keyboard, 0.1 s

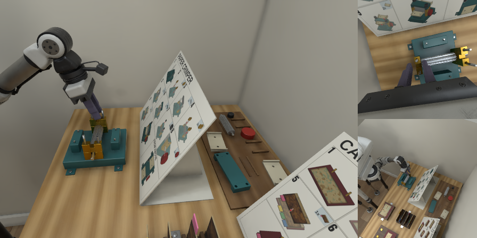R -231 374 551, 31 95 5, 18 0 -98, 27. Base. Camera 480, 4 57 82, 100 -7 0

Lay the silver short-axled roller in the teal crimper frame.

> r10
